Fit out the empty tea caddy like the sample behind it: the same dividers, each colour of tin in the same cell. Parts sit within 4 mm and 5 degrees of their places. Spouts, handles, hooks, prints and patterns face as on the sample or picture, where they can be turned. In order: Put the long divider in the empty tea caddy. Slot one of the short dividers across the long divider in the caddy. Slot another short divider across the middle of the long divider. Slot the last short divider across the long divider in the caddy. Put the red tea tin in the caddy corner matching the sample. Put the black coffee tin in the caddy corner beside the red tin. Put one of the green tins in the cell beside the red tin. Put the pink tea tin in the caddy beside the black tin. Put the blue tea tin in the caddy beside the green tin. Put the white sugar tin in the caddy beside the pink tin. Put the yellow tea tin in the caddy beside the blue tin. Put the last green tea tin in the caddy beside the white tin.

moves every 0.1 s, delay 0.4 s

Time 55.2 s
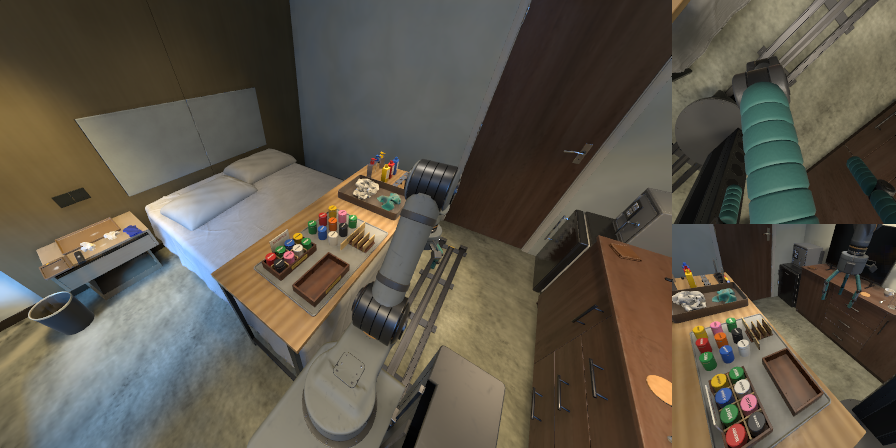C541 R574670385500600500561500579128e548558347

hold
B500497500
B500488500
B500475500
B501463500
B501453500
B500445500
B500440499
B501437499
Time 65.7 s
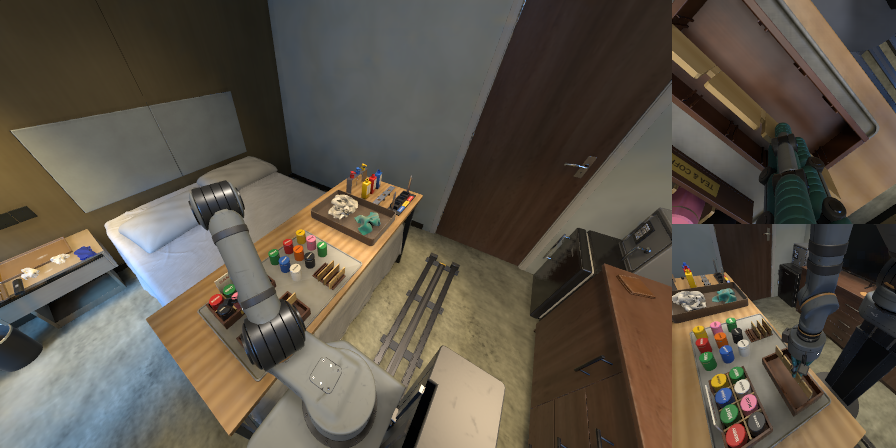C541 R436703346499600499579500438010e437570344

R500500499
R500501499
R499504500
R499507502
R499510501
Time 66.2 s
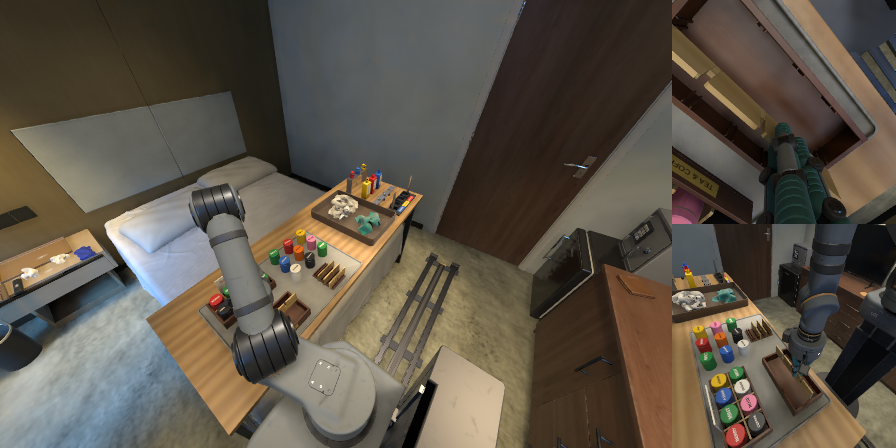C541 R437703346500600500579500438010e439570342

R500513500
R500515500
R499516500501500501500
R499516500
R500514500
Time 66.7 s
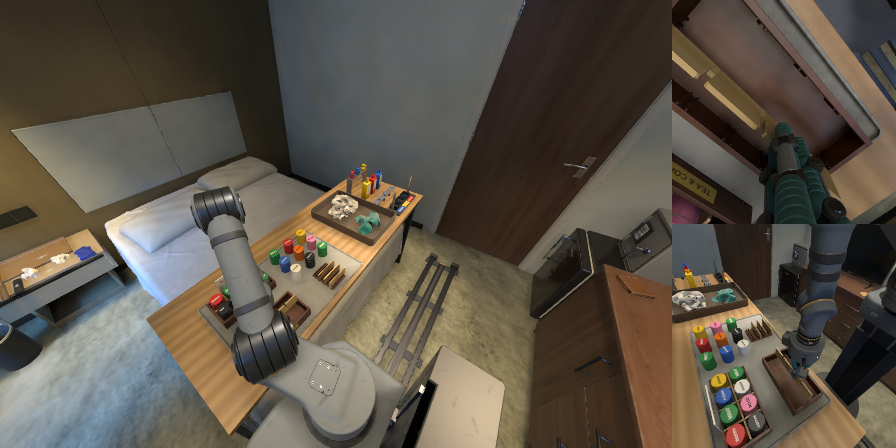C541 R436707346500600500579500438010e438572344

R500510500
R500506500
R500503500
hold
hold
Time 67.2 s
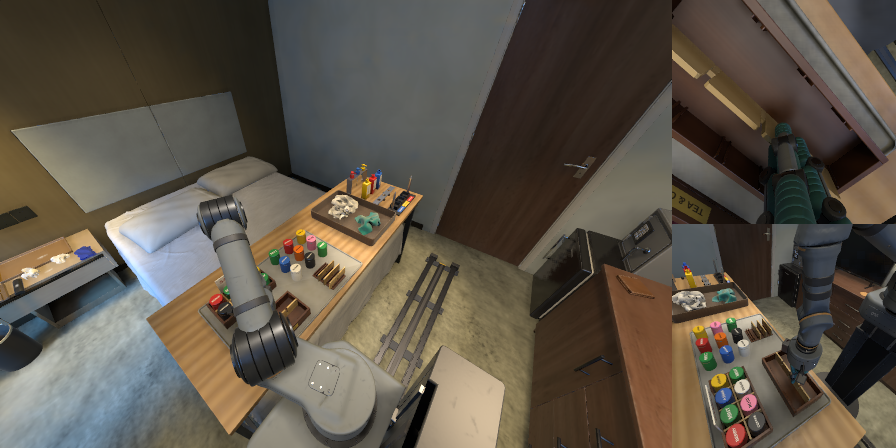C541 R436715346499600500579501438009e435581349

R500500500500500500511
hold
hold
hold
R500497500
R500489500
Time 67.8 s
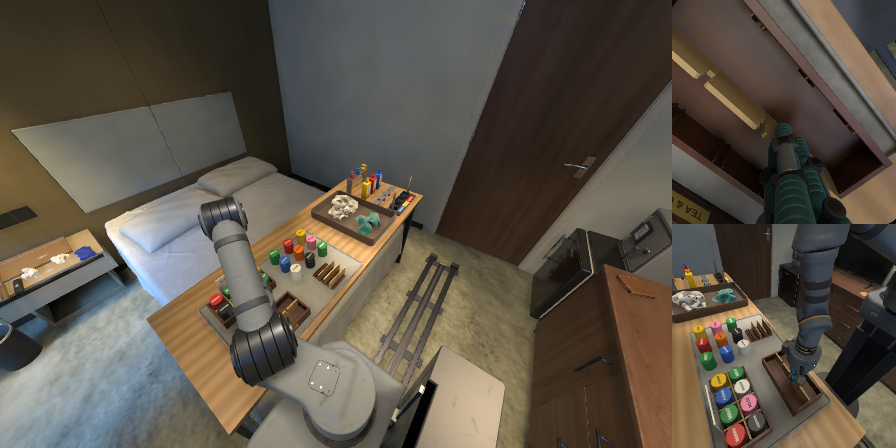C541 R436716346499600500579501438011e435583349

R500480499
R499471498
R497472496499500499508
R495484494
R494495494
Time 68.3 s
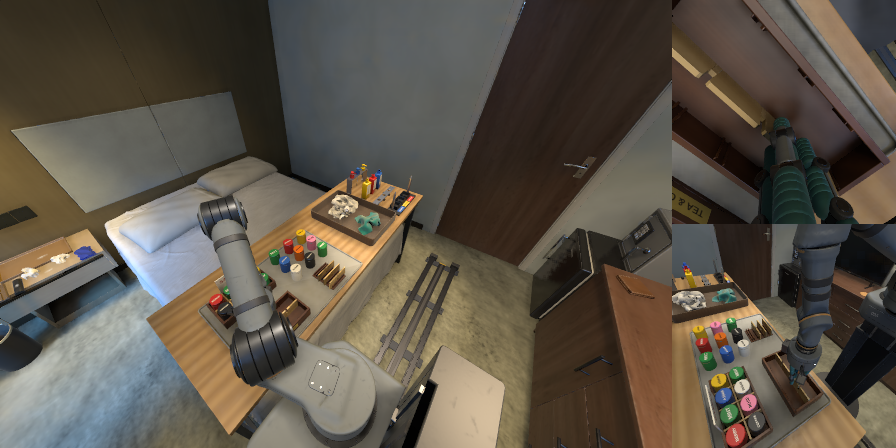C541 R436714346499600500579501438021e436580348

R496499496
hold
hold
hold
hold
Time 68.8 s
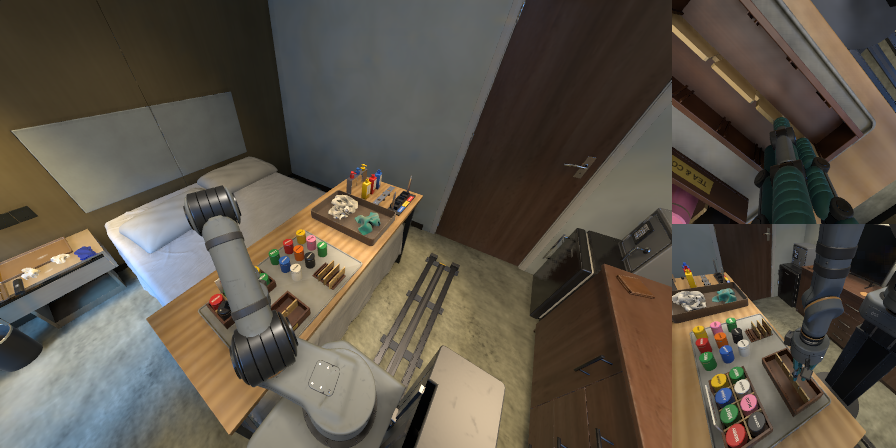C541 R434703344500600500579500438021e437570341

hold
B500499500
B500492500
B501482500
B501472500
B500463499
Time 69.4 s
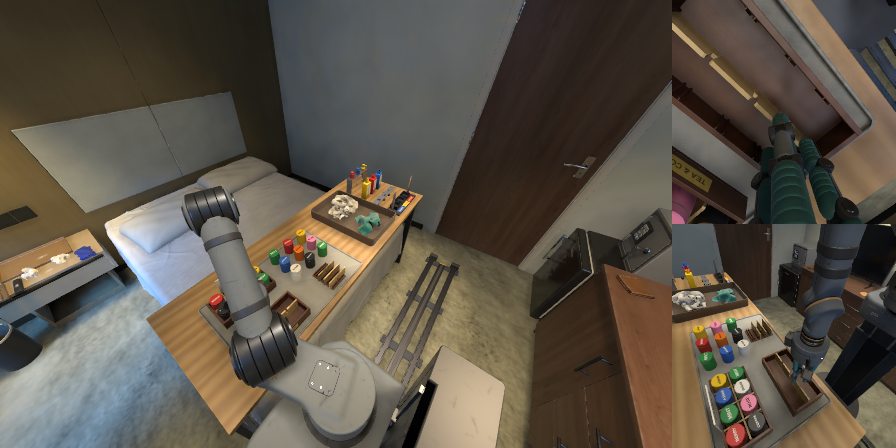C541 R434703344500600500579500438029e436570340

B500455499
B501448500
B501441500
B501437499
R501500501 B501434499
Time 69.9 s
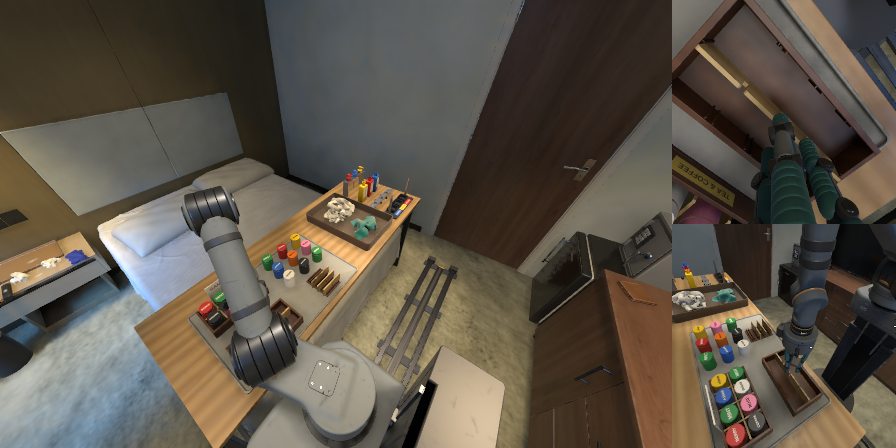C541 R434703344500600500579500438029e435570338

B501432500
B502431500
B501433499
B501435499
B502439499
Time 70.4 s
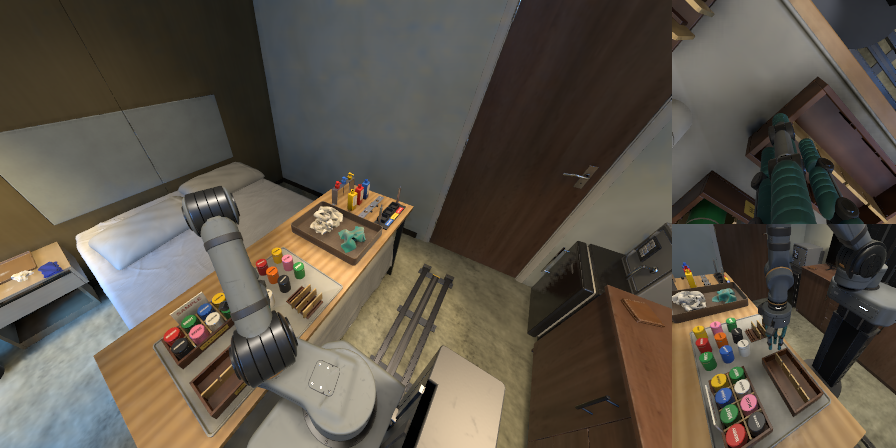C541 R434703344500600500579500438029e434570337

B501444500
B500451500
B501459500
B501467499
B500476499
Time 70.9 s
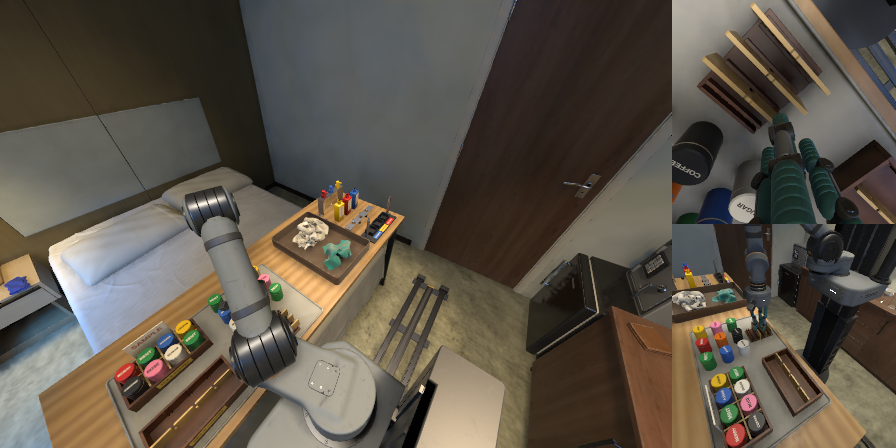C541 R434703344500600500579500438029e434570338

B500486500
hold
hold
hold
hold
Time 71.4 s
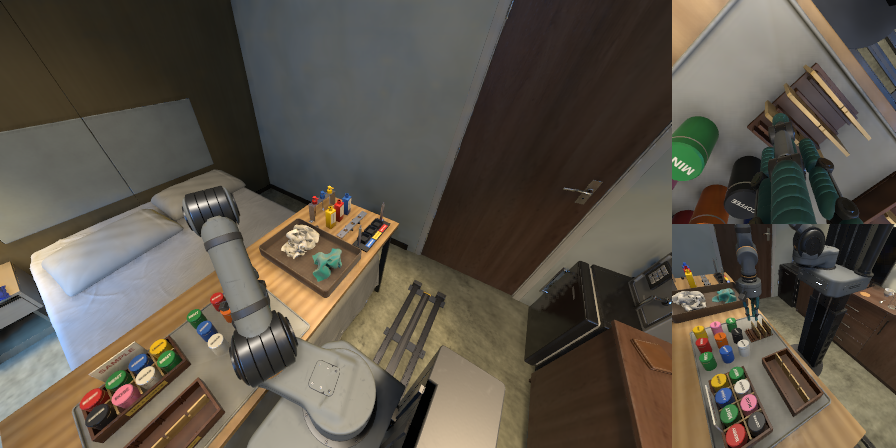C541 R434704343499600499579500438029e436570339

hold
R499503499
R498508497
R498516496
R499521497500499500500
